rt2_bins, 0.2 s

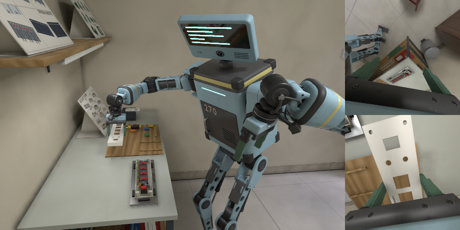R 492 -429 114, 1 0 -100, 91 -41 1, 79. L 341 401 363, 5 -25 -97, 98 18 0, 110. Base. Camera 881 819 715, -50 -79 -35, -85 52 2

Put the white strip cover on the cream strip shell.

0 126 165 129 128 128 128 94 128 128 128 128 128 128 0 128 128 128
